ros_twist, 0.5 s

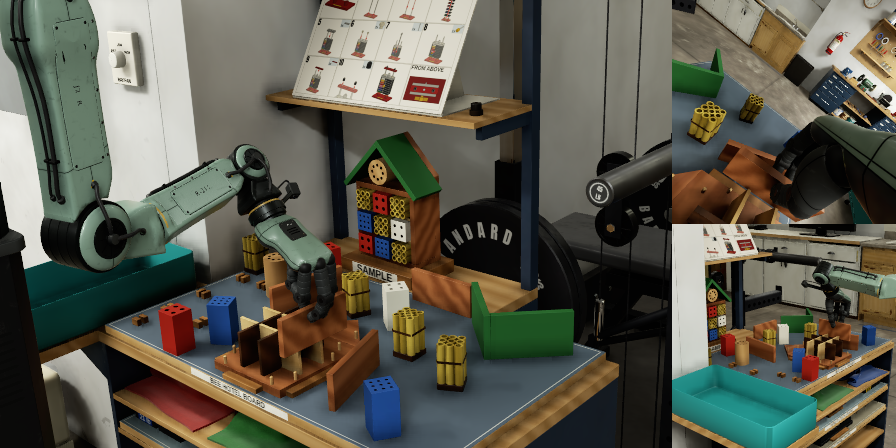R 433 -54 852, -1 -3 -100, 4 -100 3, 7, tips 20 41 148, 31 66 150, 8 67 150, -14 52 68. Base. Camera -470 -1147 1473, 63 71 -32, 73 -68 -6

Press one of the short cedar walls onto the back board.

twist: {linear: {x: 0.000, y: 0.009, z: -0.072}, angular: {x: -0.01, y: 0.00, z: 0.00}}
gripper: {position: 0.000}
thumb: {thumb_x: 0.000, thumb_y: 0.000, thumb_z: 0.000}
index: {index_x: 0.000, index_y: 0.000, index_z: 0.000}
middle: {middle_x: 0.000, middle_y: 0.000, middle_z: 0.000}
ring: {ring_x: 0.000, ring_y: 0.000, ring_z: 0.000}
cmd_vel: {linear: {x: 0.000, y: 0.000}, angular: {z: 0.000}}
